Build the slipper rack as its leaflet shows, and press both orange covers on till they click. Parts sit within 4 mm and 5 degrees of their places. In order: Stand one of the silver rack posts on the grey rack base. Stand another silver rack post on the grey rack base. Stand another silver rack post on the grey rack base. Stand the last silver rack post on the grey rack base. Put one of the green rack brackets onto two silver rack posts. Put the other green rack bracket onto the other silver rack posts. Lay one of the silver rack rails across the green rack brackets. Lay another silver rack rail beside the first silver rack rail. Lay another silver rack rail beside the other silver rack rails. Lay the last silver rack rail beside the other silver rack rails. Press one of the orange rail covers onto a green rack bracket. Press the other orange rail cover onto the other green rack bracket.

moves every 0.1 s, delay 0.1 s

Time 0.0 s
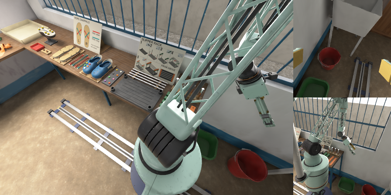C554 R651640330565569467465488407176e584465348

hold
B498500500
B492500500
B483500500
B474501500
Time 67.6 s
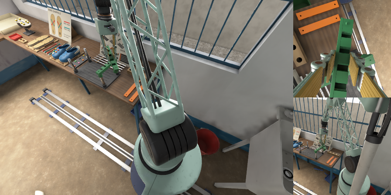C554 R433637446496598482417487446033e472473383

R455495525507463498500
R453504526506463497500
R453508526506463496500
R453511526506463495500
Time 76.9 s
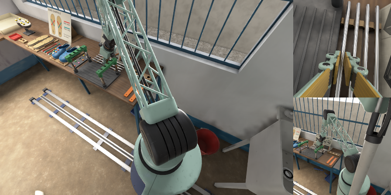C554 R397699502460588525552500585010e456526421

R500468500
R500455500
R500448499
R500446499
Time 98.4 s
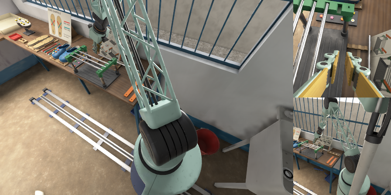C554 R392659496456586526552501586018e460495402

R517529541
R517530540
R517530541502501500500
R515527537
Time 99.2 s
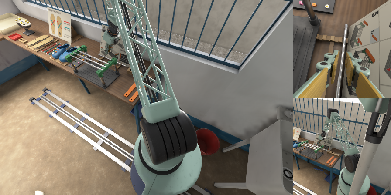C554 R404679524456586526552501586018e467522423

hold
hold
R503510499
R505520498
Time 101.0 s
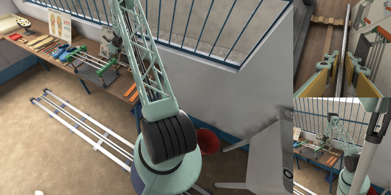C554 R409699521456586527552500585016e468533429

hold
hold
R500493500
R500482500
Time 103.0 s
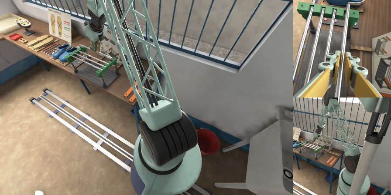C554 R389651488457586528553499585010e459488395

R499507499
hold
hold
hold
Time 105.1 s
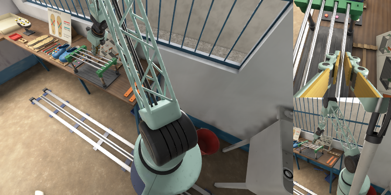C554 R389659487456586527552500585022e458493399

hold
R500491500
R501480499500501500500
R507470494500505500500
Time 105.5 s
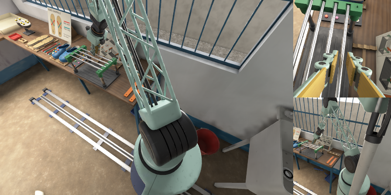C554 R389655487456585528553500585023e459491397

R515466489500510500500
R524472483498514499500
R531482476496516498500
R534495474495517497500
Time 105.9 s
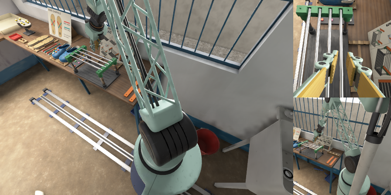C554 R398643480462586533568501574023e463478386

R535502473495517497500
R535508474496518498500
R534512475496518498500
R533514474496519498500
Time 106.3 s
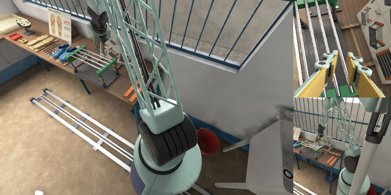C554 R412643470472589537584504554023e466472379

R533516474497519498500
R534518473497519497500
R535520473498519497500
R536519473498519497500
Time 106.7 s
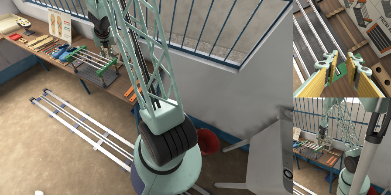C554 R424648461484590540596505528023e466469375

R535518473499520497500
R535518473499520497500
R535518473500520497500
R536518473501520497500
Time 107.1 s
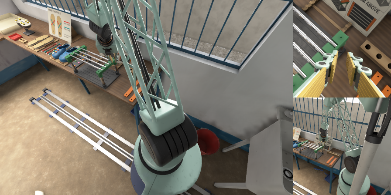C554 R438653450496591542600504500023e464468373

R537518473501520498500
R537521473501520498500
R538525473502520499500
R536531473502519498500
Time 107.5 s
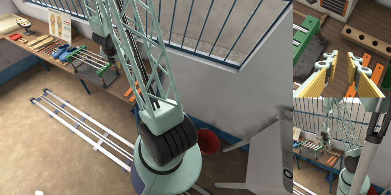C554 R451660440507590544597504476023e462470374

R535536474501518497500
R530543478500516496500
R523548484500513495500
R514544490499509496500
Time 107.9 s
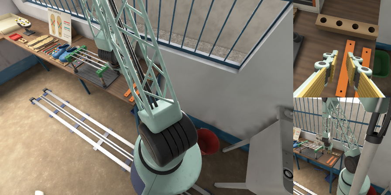C554 R465675430519589542588504453023e455480384

R506532495499505497500
R503517497
hold
hold
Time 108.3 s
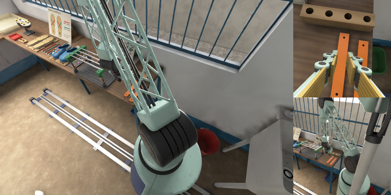C554 R467687428524588540585500448023e447494394

hold
R500506500500500500520
R500511500
R500516500
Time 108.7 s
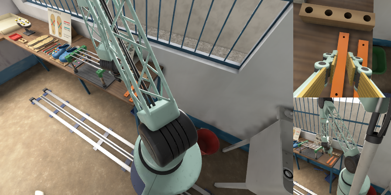C554 R467688428524588540585500448027e446495394

R500519500
R500521500499500500500
R500520500
R500516500500500500500
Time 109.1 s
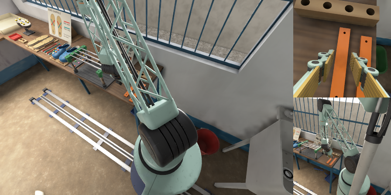C554 R467698428525588539585499448043e443505401

R500512500
R500508500
R500506500
hold
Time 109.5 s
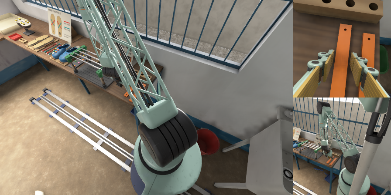C554 R467701428525588540585499447043e441509403

R500501500
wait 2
R500500500500500500460
R500500500500500500460
R500500500500500500460
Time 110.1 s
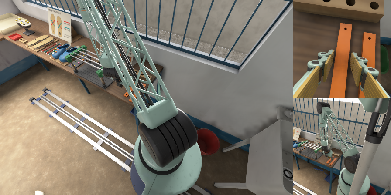C554 R467702428525588540585500448043e441509403

R500500500500500500460
hold
hold
R500498500
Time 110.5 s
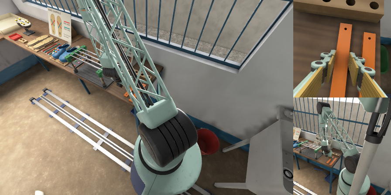C554 R467702428525588540585500448032e441509403

R500488500
R499476500
R495462502
R489453505
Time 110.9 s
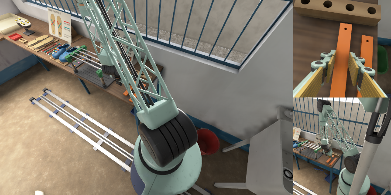C554 R467695428524588540585500448032e443504400

R481451508
R475455511
R470459514
R467462515
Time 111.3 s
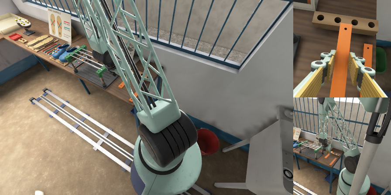C554 R459675432525588540585500448032e448485385

R464465516
R463468517
R461469519
R459470519
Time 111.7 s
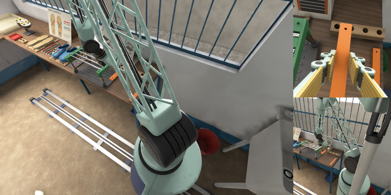C554 R444660439525589539585499447032e448476373

R458472519
R458476519
R462484518
R469492515
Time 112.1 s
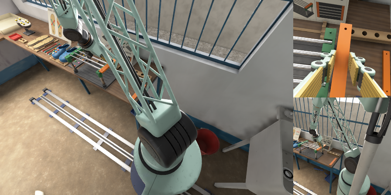C554 R426649447526589539585498447032e445473367

R481501510502499501500
R491506505
R498507501
R500506500
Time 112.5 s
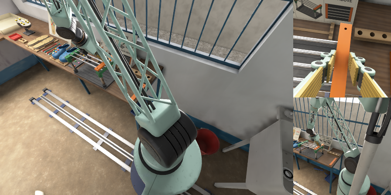C554 R419650451525588540585500448032e440477368

hold
hold
R500500500
hold
R500501500
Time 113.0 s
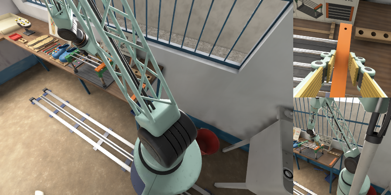C554 R419651451525588540585500448032e440477369

R500503500
R500505500
R500506500
R500505500
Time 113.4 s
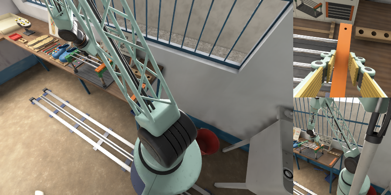C554 R419652451525588540585500448032e439478369

R500505500500499501500
R500505500
R500505500
R499506500
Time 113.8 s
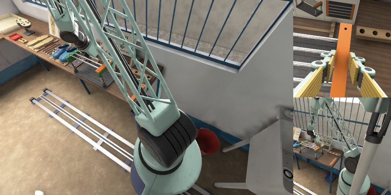C554 R419654451524588540586501448032e439479371

R500509500
R500511500
R500500500
hold
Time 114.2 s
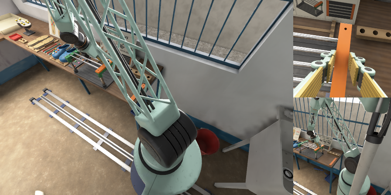C554 R418655451524588541586501448032e438479371

hold
hold
hold
hold
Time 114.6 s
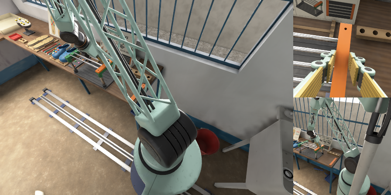C554 R419655451524588540586500448032e439479370

R500501501500500500510
hold
R500501500499500500500
hold
R500499500
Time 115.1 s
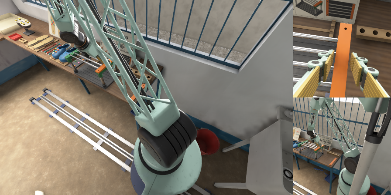C554 R419655451524589540586500448043e439479371

R501490500
R502480499
R505478496
R510485494
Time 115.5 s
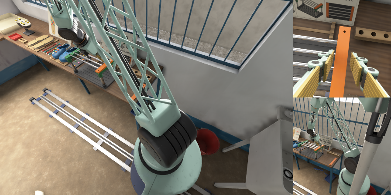C554 R419648450524589540586500448043e442475368

R520494490499501500500
R531502483
R539511479499500501500
R543518476498500501500
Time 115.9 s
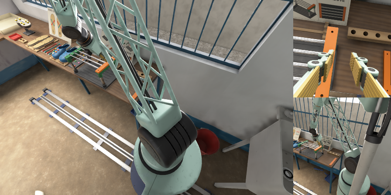C554 R429648445523589539585501448043e446471365

R545523475497501501500
R545526475
R544527475497501500500
R542528476497501500500
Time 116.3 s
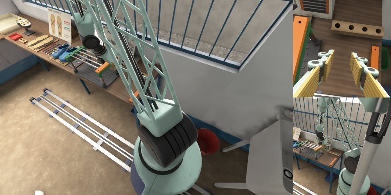C554 R450659433521590537585501448043e454471370

R540527478497501500500
R538527478497501500500
R537527479497501500500
R536528480
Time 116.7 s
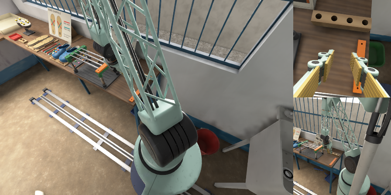C554 R466670424520592534585501447043e458476380

R534532482498501500500
R532537482
R522532487
R511521493499501500500
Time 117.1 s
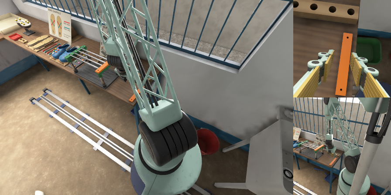C554 R479684416520592533585501447043e459488394

R504510497
R501504500
hold
hold
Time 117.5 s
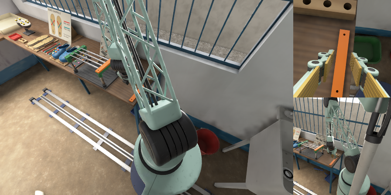C554 R480687416520593532584500446043e459491397

R500512500
R500524500500499500500
R500530500
R500527500
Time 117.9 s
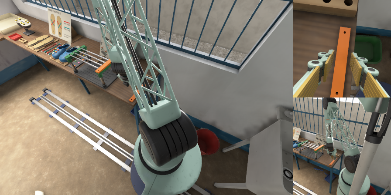C554 R480695416520593532585500447043e456500403

R500520499500500500500
R500514500
R500507500
hold
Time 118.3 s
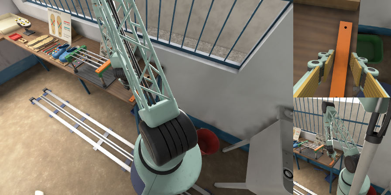C554 R480702416520593532585500447043e453507408

hold
hold
R500500500500500500460
R500500500500500500460
R500500500500500500460
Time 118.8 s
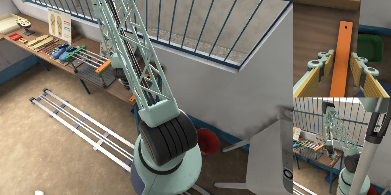C554 R480702416520593532585500447043e453507408

R500500500500500500462
hold
hold
R500494500
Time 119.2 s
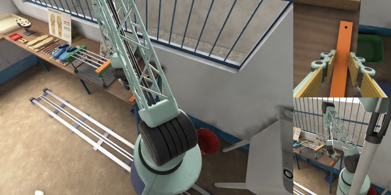C554 R480702416520593532585500447032e453507408

R500482500
R499467500
R498455501
R495448502
